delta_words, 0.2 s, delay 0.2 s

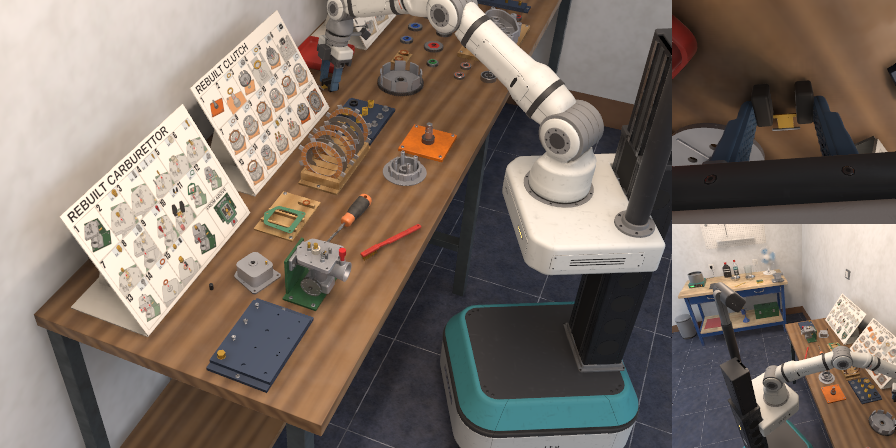R -16 1247 2042, -17 98 -10, 53 1 -85, 47. Base. Camera 2119, 0 66 75, 100 0 0

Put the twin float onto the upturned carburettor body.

R right 2 up 40 near 11 ccw 7 close 8 B500500500
